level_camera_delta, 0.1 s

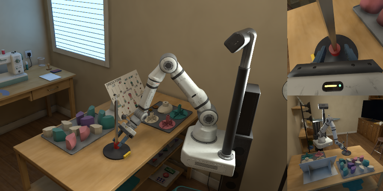R -129 911 1273, -62 66 -43, -57 0 82, 54. Base. Camera 977, 2 42 91, 100 -4 0

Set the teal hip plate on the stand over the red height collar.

R518477530501501502500
